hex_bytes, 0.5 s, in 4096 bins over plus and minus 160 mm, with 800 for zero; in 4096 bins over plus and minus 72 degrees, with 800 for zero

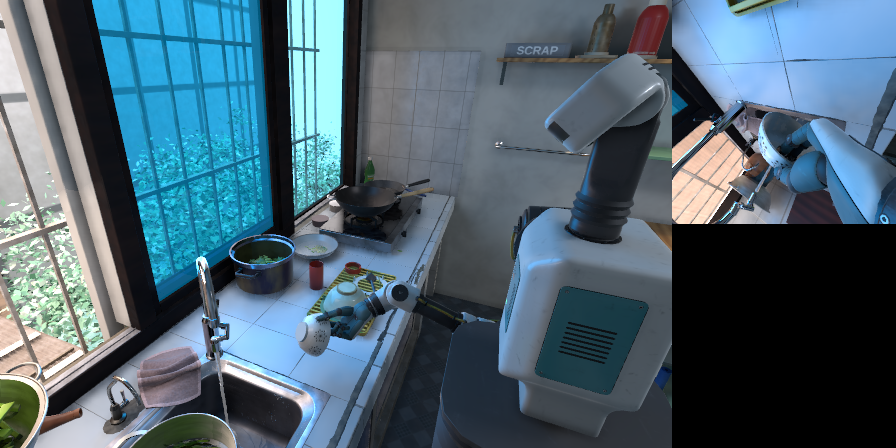R -33 644 792, -92 -22 -32, -23 97 0, 0, tips 14 39 124, 24 53 125, 6 54 126, -10 43 56, -22 42 51. Base. Camera 819, 1 41 91, 100 -2 0

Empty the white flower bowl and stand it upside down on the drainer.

7FB801806800800800FFF8008008008008008008008008008008008008008008007E63AC804
